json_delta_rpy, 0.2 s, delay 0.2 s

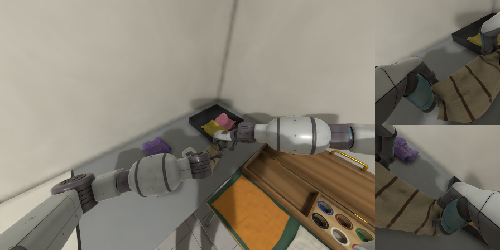R 612 -296 876, 4 -6 -100, 89 46 1, 0, tips 22 46 152, 35 62 154, 7 60 153. L 525 -114 877, 8 -16 -98, -92 -38 -1, 0, tips 20 -43 152, 30 -65 153, 7 -58 154. Base. Head -10 42. Camera 157 -15 1514, 73 -13 -67, -17 -98 0

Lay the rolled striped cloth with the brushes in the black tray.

{"right": {"position": {"x": 2.9, "y": -2.0, "z": 11.4}, "rotation": {"roll": -0.6, "pitch": -0.4, "yaw": -0.1}}, "left": {"position": {"x": 1.4, "y": -0.1, "z": 12.1}, "rotation": {"roll": 0.0, "pitch": -0.3, "yaw": 0.0}, "thumb": {"thumb_x": -1.2, "thumb_y": 9.1, "thumb_z": 4.1}, "index": {"index_x": 0.3, "index_y": -6.1, "index_z": 3.0}, "middle": {"middle_x": 0.5, "middle_y": -3.3, "middle_z": 1.8}}}
